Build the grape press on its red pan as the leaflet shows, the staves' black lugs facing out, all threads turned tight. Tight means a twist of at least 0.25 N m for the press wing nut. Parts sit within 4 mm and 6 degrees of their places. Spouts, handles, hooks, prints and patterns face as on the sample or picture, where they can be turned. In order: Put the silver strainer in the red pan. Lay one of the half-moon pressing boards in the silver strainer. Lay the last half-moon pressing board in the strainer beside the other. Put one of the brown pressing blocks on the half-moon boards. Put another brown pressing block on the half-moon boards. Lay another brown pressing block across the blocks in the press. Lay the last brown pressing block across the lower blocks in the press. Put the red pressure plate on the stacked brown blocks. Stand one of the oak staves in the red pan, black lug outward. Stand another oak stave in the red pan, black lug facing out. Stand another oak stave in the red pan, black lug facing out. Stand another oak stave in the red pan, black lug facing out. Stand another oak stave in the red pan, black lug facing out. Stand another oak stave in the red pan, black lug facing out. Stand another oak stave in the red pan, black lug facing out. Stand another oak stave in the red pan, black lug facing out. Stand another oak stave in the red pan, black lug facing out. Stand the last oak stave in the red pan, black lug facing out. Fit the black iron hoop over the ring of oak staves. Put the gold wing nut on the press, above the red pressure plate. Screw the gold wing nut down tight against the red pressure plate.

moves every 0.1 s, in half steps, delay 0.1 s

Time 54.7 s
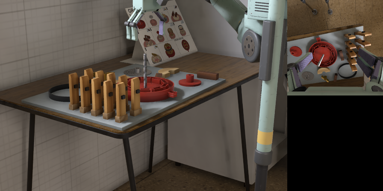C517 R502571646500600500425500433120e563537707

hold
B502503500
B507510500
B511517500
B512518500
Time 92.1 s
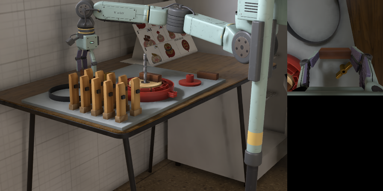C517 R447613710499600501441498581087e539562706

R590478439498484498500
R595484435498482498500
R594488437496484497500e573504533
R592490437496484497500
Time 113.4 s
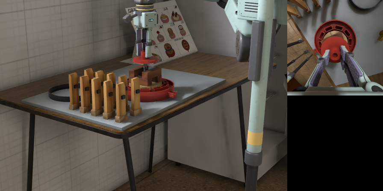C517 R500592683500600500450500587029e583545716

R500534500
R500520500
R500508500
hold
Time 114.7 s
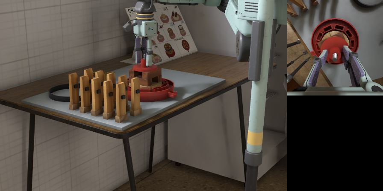C517 R500599683500600500450500587044e583548718

R500446498
R499420492500498500500
R495422469500492500484
R490456431500486500500
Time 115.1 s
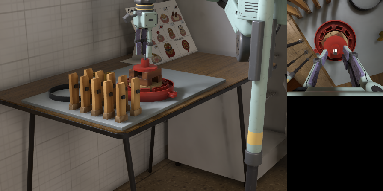C517 R500586682499600500450500586044e581542715

R486490404500480500500
R486510394500478500500
R486518394500478500500
R484522394500478500500
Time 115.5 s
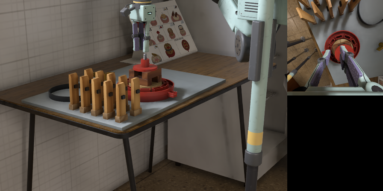C517 R498583665499600500439500579028e573539713

R484522394500478500500e421498474
R486520394498478500500e409524476
R487522400498480500500e409530474
R487526410498482500500
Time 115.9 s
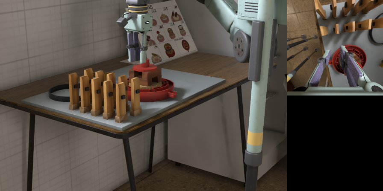C517 R494588639500600500426500567028e551541706

R490526429500484500500
R495522459500490500500
R498516479
hold
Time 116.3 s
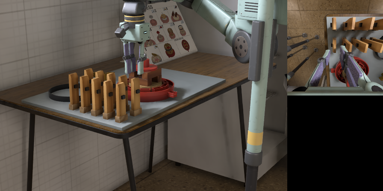C517 R492593627500600501420500560028e542541701

hold
R500500502
hold
hold
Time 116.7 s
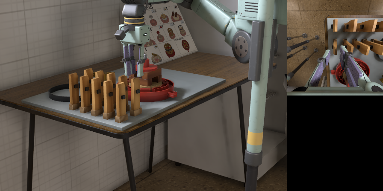C517 R492594626500600500420500560028e542542701

R500512500
R500526500
R500538500
R500540500
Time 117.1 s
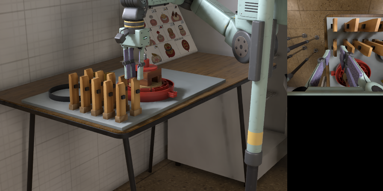C517 R492599626500600500420500560028e541543702

R500534500
R500522500500500502472
R500512500
R500506500
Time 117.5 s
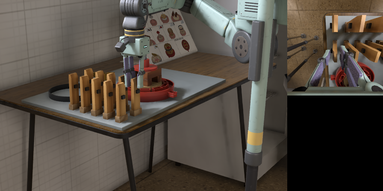C517 R492604626499600500420500560024e541546702

hold
hold
hold
R500482500
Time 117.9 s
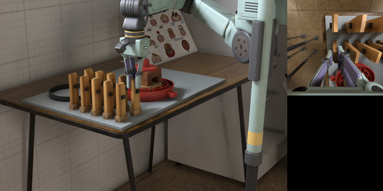C517 R492604626499600500420500560011e541546702

R500460500
R501430504500498500500
R502408511500494500500
R507404530500482498500
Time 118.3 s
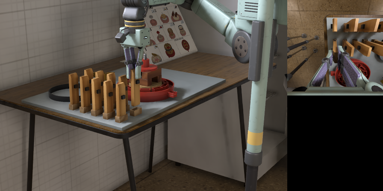C517 R492591627499600500419499558011e543540702

R513414551500468498500
R520434573500454500500
R525448590500442500500
R525460598500438498500e562520537
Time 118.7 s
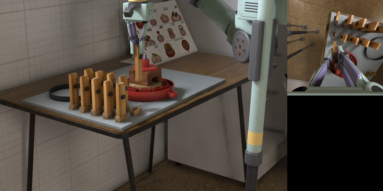C517 R496576641499600499405499530011e552543708

R525466600502438498500e574498529
R527466600502438500500e586480521
R527466600502438500500e582482517
R525466600502438500500e578482510
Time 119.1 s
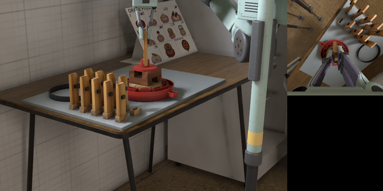C517 R502568662499600499401499486011e569541713

R525466600500436500500e574482505
R527472600500436498500e568486504
R527482600502436498500e565486499
R524512594502438500500e560500503
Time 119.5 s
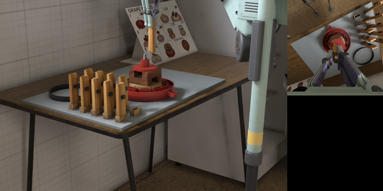C517 R507563681500600499415499448011e581539714

R523540585502444500500e560514507
R516572562500460500500e547532512
R508592536500476500500e537530511
R503596515502488500500e532518506
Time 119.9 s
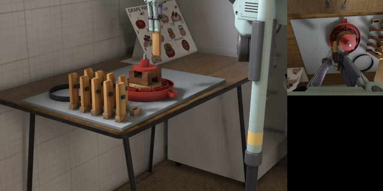C517 R511573697500600499438499422011e593541715

R501584504e521520506
R502564500e511522506
R500540500e505518505
R500516500e502506502
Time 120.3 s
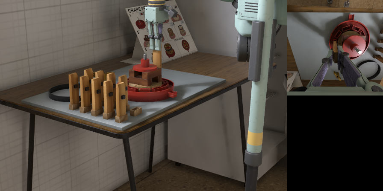C517 R511590698500600500440500420011e598547717

R500504498
hold
hold
R500508500498500500500
R500518500498500502500
